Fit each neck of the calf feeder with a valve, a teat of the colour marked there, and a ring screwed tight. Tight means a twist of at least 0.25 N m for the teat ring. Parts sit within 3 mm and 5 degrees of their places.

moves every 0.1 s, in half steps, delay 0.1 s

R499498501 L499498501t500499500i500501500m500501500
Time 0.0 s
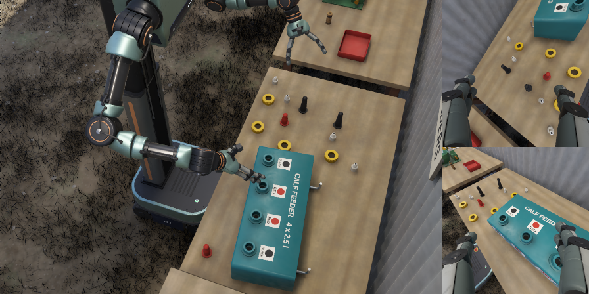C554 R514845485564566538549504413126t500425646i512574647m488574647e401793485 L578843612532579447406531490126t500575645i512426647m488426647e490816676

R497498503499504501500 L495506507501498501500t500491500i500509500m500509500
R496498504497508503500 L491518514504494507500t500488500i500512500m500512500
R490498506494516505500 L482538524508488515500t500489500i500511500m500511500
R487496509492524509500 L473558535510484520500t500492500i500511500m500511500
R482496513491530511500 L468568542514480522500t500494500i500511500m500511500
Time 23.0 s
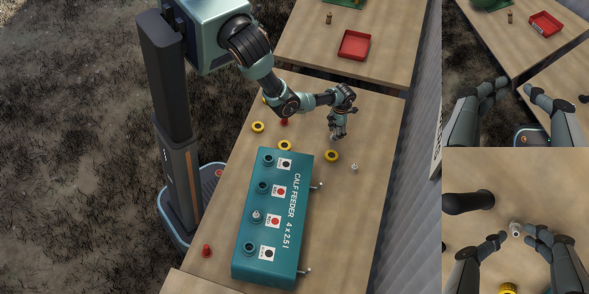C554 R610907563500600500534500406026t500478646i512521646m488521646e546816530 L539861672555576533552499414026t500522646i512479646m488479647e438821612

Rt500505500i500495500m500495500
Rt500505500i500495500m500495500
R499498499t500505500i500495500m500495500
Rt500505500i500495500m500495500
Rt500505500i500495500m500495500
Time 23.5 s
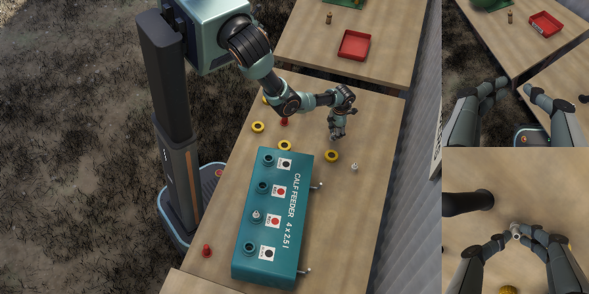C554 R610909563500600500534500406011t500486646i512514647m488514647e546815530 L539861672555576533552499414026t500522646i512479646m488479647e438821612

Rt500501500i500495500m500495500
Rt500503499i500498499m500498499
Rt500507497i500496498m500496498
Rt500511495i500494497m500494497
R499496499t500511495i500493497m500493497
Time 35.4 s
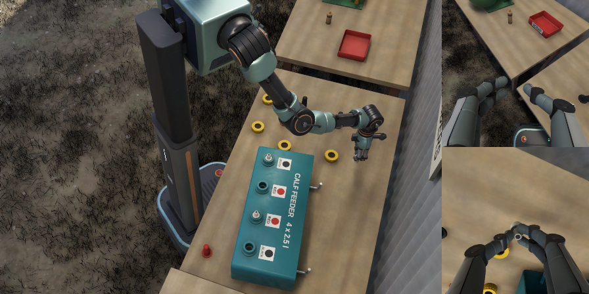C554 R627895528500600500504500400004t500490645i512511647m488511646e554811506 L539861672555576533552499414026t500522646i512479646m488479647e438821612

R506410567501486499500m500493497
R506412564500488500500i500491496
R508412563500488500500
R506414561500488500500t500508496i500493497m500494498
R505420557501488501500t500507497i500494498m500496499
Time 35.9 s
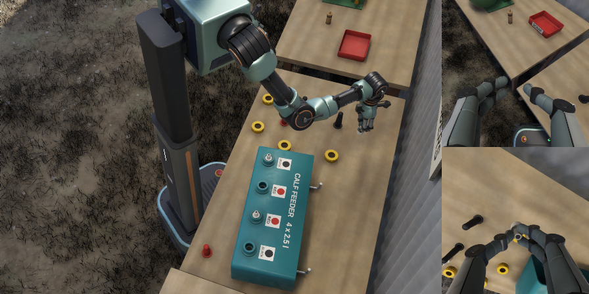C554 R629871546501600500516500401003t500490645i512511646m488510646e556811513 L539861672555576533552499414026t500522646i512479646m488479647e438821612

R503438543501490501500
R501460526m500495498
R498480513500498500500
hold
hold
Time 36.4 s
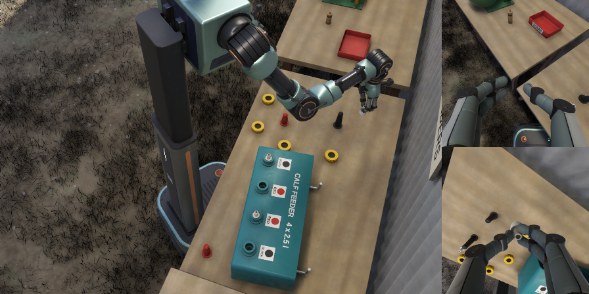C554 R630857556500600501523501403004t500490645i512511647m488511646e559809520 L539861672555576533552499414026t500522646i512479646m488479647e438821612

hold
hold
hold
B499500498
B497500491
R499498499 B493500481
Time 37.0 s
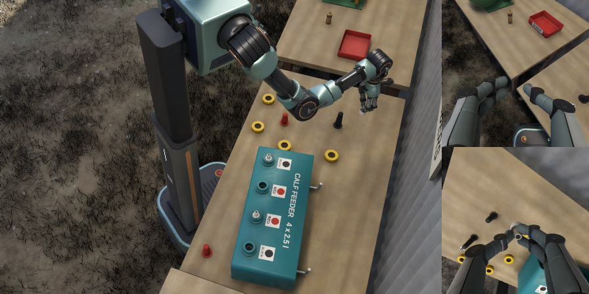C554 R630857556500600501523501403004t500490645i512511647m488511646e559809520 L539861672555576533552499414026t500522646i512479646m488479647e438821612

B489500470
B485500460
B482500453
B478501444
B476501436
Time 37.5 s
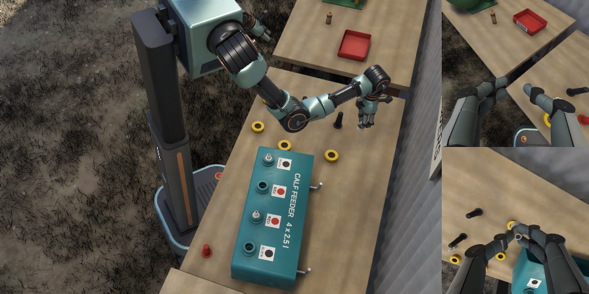C554 R623857533500600501511501401004t500490645i512511647m488511646e548809506 L546861660559576526541499409026t500522646i512479646m488479647e439821612

B475501431
B473501427
B472502425
B471502421
B470502419
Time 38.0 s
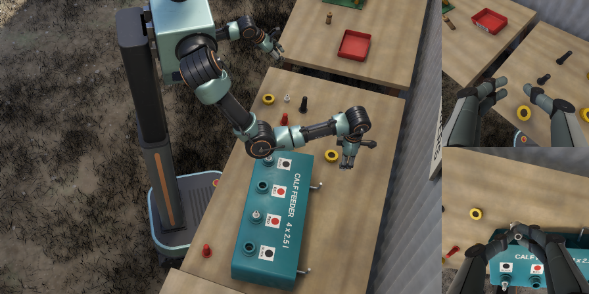C554 R597857487501600501485501401004t500490645i512511647m488511646e518809482 L557861630564576510516500401026t500522646i512479646m488479647e441821613

B471501422
B472501424
B473501427
B474501430
B477501438
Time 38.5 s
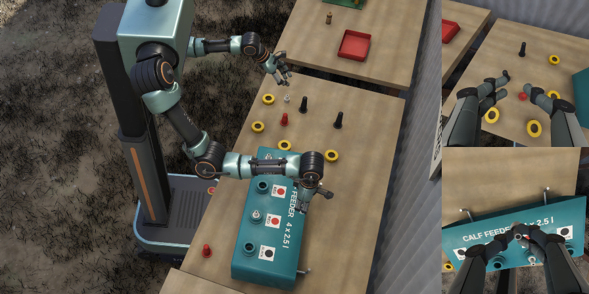C554 R555857446501600501456501410004t500490645i512511647m488511646e478809464 L559861594564576490486500401026t500522646i512479646m488479647e443821612

B479501444
B482501451
B486500461
B489500470
B492500480
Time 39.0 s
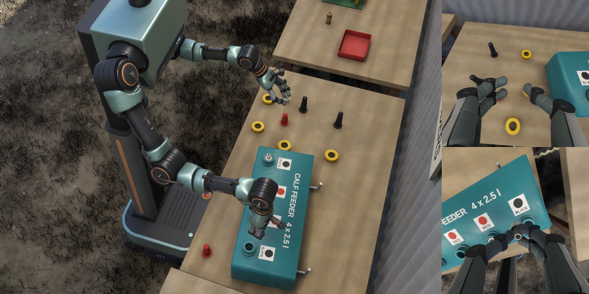C554 R521857426501600500439501421004t500490645i512511647m488511646e449809459 L554861570561576478466500406026t500522646i512479646m488479647e445821611

B496500490
hold
hold
hold
hold
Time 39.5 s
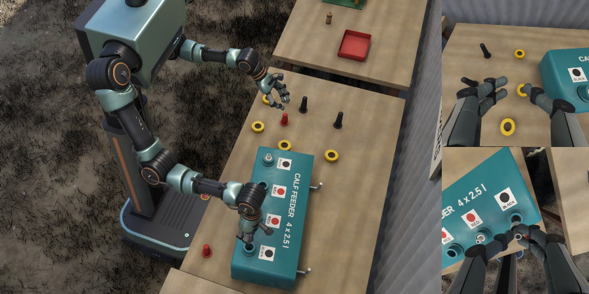C554 R514857423501600500436501423004t500490645i512511647m488511646e443809459 L553861566560576475462499407026t500522646i512479646m488479647e445821611

hold
R497510503
R497522503499500501500
R498530504496500501500
R498534504496500501500
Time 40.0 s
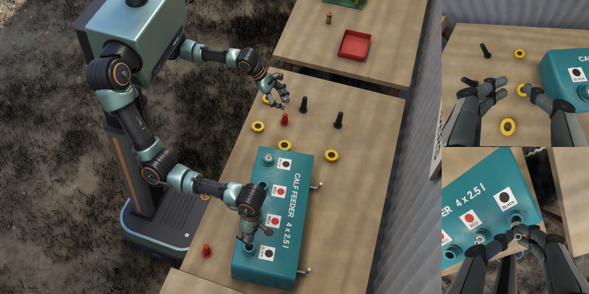C554 R514859424501600500436500423004t500490645i512511647m488511646e443810460 L553861566560576475462499407026t500522646i512479646m488479647e444821611

R497534505496500501500
R496532504
R496528504
R497524503499500501500
R499522501
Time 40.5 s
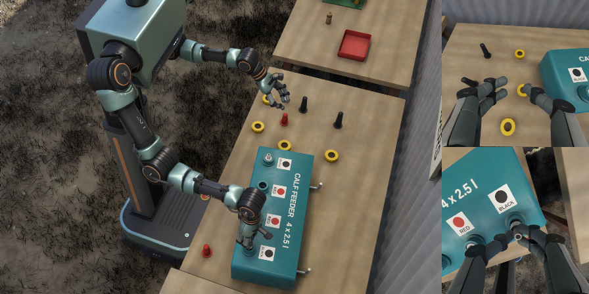C554 R514869424500600497436498423004t500490645i512511647m488511646e443811463 L553861566560576475462499407026t500522646i512479646m488479647e445821611

R499522501
R499524501
R497524503
R499512501
hold
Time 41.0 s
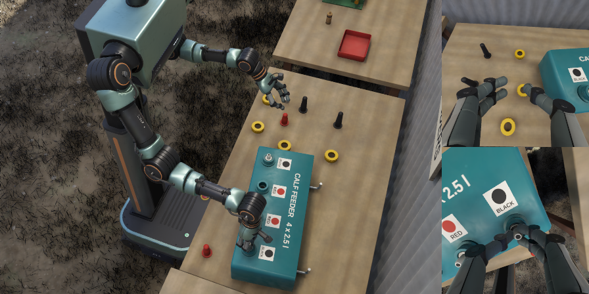C554 R514876424499600497436497423004t500490645i512511647m488510646e444811464 L553861566560576475462499407026t500522646i512479646m488479647e445821611

hold
hold
Rt500503499i500496499m500497499
R497498500500502500500t500499500i500499500m500499500
Rt500499500i500502500m500502500
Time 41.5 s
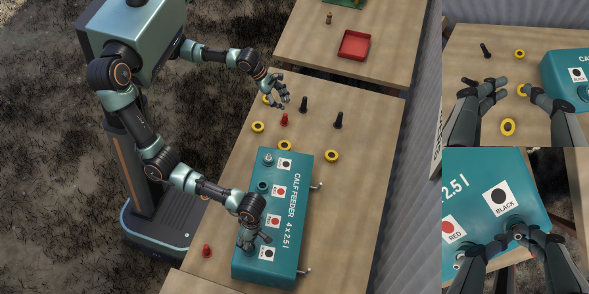C554 R514876424499600496436497423004t500490645i512511647m488510646e444811464 L553861566560576475462499407026t500522646i512479646m488479647e444821611

R499496501t500498500i500503500m500503500
R499486501t500497500i500504500m500504500
R499476501t500491500i500508500m500509500
R497474503t500491500i500508500
R497476503i500505500
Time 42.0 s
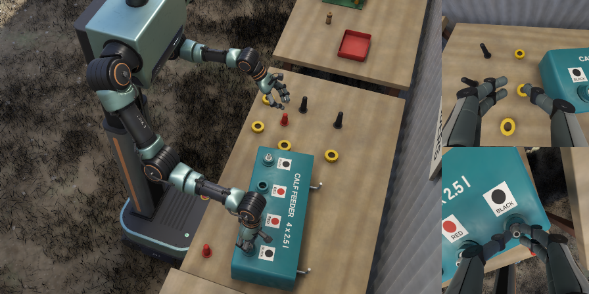C554 R514874424499600496435497424014t500484646i512516647m488515646e444811464 L553861566560576475462499407026t500522646i512479646m488479647e445821611

R499484501
hold
hold
hold
R493496507499500496500 L501506513501498504500t500507500i500493500m500493500
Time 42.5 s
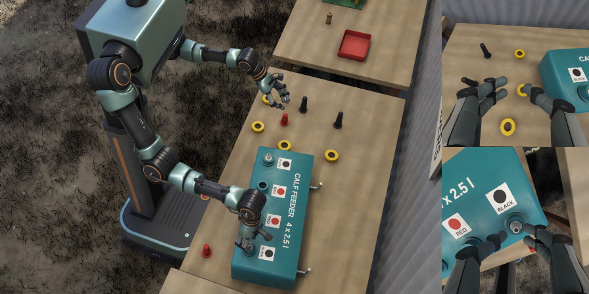C554 R514871424499600497435497424026t500478646i512521647m488521646e444811463 L553861566560576475462499407026t500522646i512479646m488479647e445821611

R485494510495500491500 L506518527501498510500
R472494517491498487500 L512532546503496516500t500506500
R463494525487498482500 L515542562504494523500
R453496531483498478500 L519550572507492529500
R446498535482496473500 L521552578508492530500
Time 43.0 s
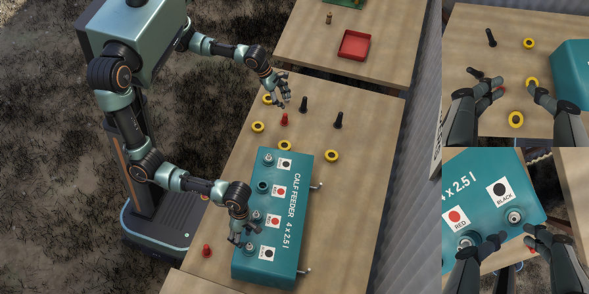C554 R508870428511599489436498424026t500478646i512521647m488521646e431816467 L556869577548585480466497406040t500529646i512472646m488473647e453821622

R444504536480496472500 L520554579508492530500
R444508536480496472500 L518554575508492527500
R444512536479496470500 L518556575508492527500
R444516534479496470500 L520556576510490529500
R446520535479496473500 L521556578510490529500
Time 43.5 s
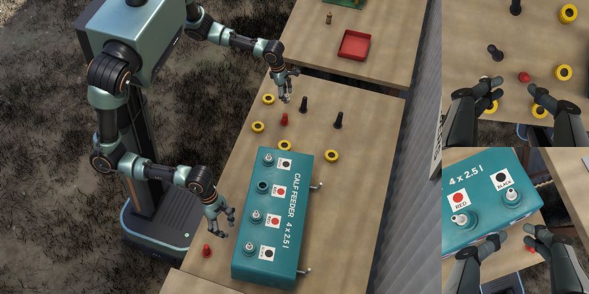C554 R493872438537588471438500421026t500478646i512521647m488521646e399820478 L561886599524597490475496403040t500529646i512472646m488472647e471817632

R453520531482496476500 L519552572510492526500
R463516522487498482500 L516546563510492523500
R475512514492500488500 L514538552510494520500
R487506506496500493500 L508526533506496513500
L505516520504498507500
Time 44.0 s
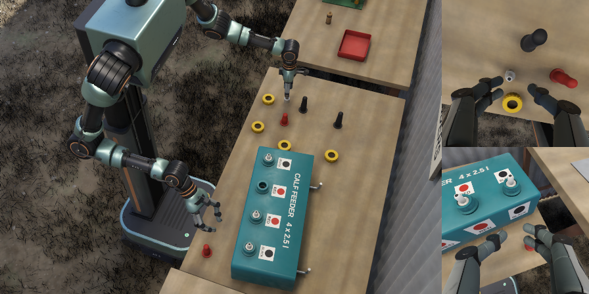C554 R484876444552577462440500420026t500478646i512521647m488521646e380815491 L565899616502600498482499402040t500529646i512472646m488472647e489813629

L499506511
hold
hold
hold
hold
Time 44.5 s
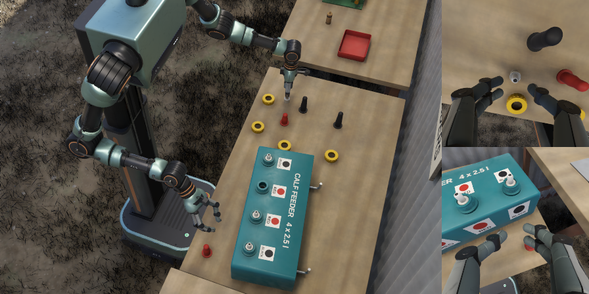C554 R483876444552576461440501420026t500478646i512521647m488521646e379815491 L566900618500600500483500401040t500529646i512472646m488472647e492812627

hold
R499500499 L497496497
R500500497 L497496497
hold
L499498499
hold
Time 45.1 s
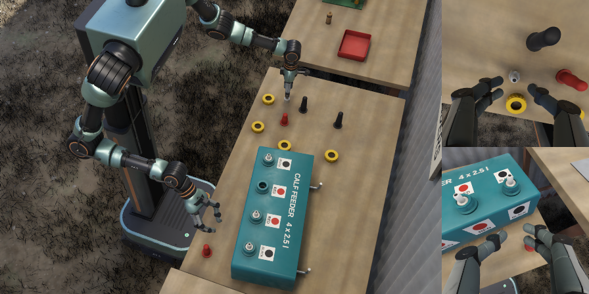C554 R484876443552576461440501420026t500478646i512521647m488521646e380815491 L566900618500600500483500401040t500529646i512472646m488472647e492813627

hold
L497510500501498501500t500494500i500505500m500505500
L499520499
L497528497t500494500i500505500m500505500
L499532499t500494500i500505500m500506500
L497528500t500494500i500505500m500505500
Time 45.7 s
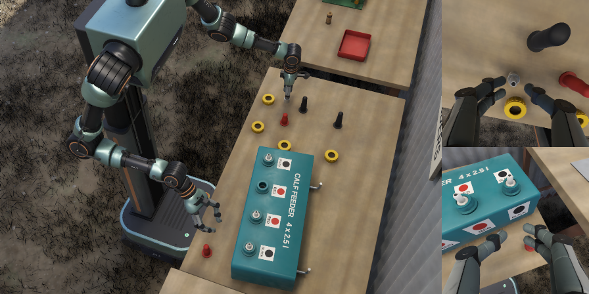C554 R484876443552576461440501420026t500478646i512521647m488521646e380815491 L565905617499600500484500401029t500523646i512477646m488477647e494813624

L497518500t500494500i500505500m500506500
Lt500494500i500505500m500506500
Lt500495500i500505500m500506500
L499498501t500495500i500505500m500506500
Lt500495500i500505500m500506500
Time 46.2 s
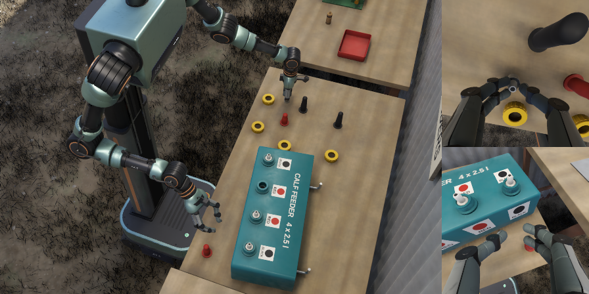C554 R484876443552576461440501420026t500478646i512521647m488521646e380815491 L565909617499600500484500401012t500514646i512484647m488486647e496812622

Lt500495500i500505500m500506500
Lt500499500i500501500m500506500
R497498500 Li500500499m500506499
Lt500494497i500504498m500503498
Lt500489495i500507497m500504497
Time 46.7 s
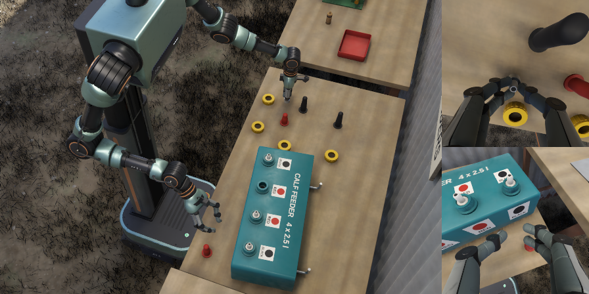C554 R484876443552576461440501420026t500478646i512521647m488521646e380815491 L565909617499600500484500401006t500512646i512486647m488492647e496812622

Lt500490496i500507498
L497496500i500508498m500505498
L497484500
L500470497i500509497
L502448482500504500500
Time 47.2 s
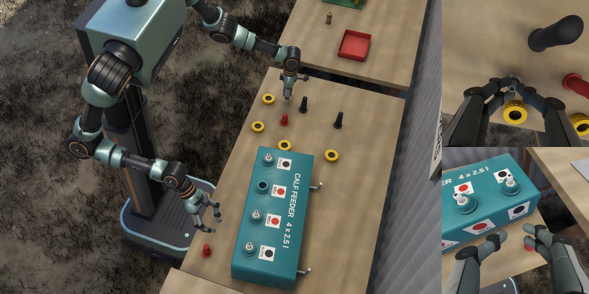C554 R484876443552576461440501420026t500478646i512521647m488521646e379815491 L565907617499600500484500401003t500509645i512486647m488493646e495812623

L505428461501508499500
L508422440501510499500t500492496i500510496
L510424424500512500500t500490496i500511496m500505498
L513426419501512501500
L515424417501510501500
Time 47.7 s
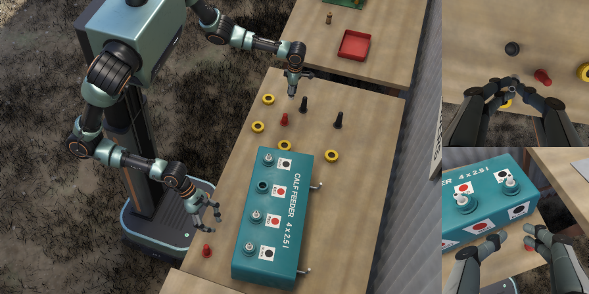C554 R484876443552576461440500420026t500478646i512521647m488521646e379815491 L568888603500600501475501403002t500509645i512487647m488493646e492814622

L514426420500510500500i500512495
L514426420500510500500
L512426420500508500500
L512428420499508501500
L513430416499510501500
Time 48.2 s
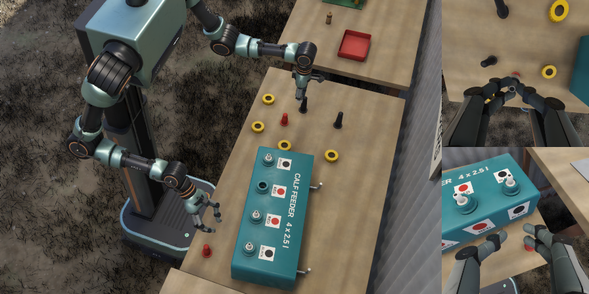C554 R484876443552576461440501420026t500478646i512521647m488521646e379815491 L572868580500600501467501406002t500509645i512487647m488494646e496814607

L516438413500512500500
L515462412501512501500
L516480410501512501500
L511492428500508500500
L507496454499504499500
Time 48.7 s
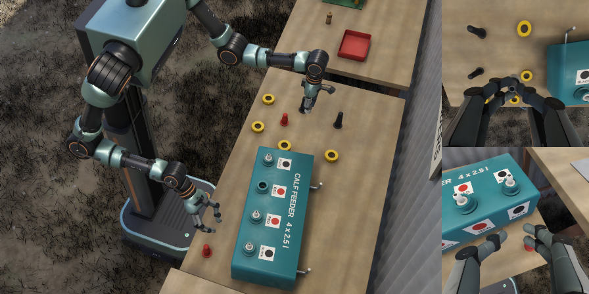C554 R484876443552576461440501420026t500478646i512521647m488521646e379815491 L577857556499600502457501410002t500509645i512487647m488494646e504808587

L501500480499502499500
hold
hold
hold
L499498501
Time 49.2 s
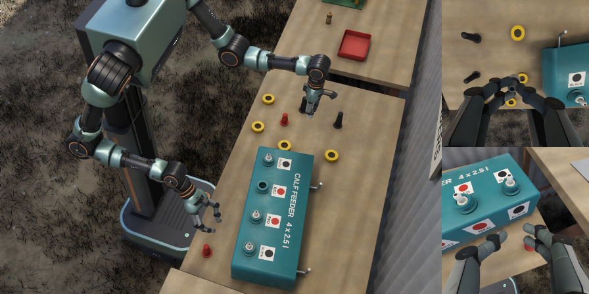C554 R484876443552576461440501420026t500478646i512521647m488521646e379815491 L578857552500600502456501410002t500509645i512487647m488494646e505806583

hold
Lm500503499
L498498504
hold
hold
hold
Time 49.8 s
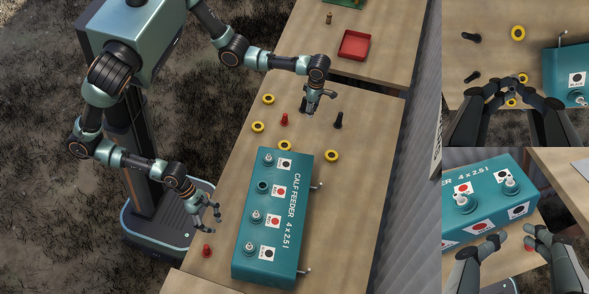C554 R484876443552576462440501420026t500478646i512521647m488521646e379815491 L578857552500600501456501410002t500509645i512487647m488493646e505806583

B498498496
B493494485
B486487469
L492494497501500499500 B479481454
B473476443
B469474436
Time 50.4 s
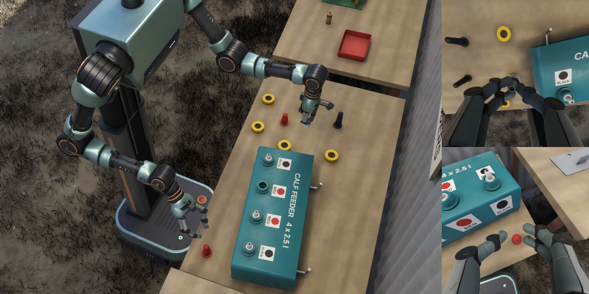C554 R468876437548576457433500426026t500478646i512521647m488521646e367815493 L571858537500600501448501414002t500509645i512487647m488493646e500806573

B468473433
B468473433
B470475438
B476480448
B481484459
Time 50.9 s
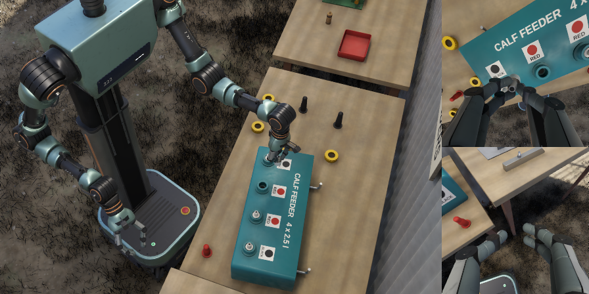C554 R414876423537576447417501444026t500478646i512521647m488521646e331815502 L538857495501600502429502430002t500509645i512487647m488493646e480806548

Li500513495 B489490475
B496496489
hold
hold
hold
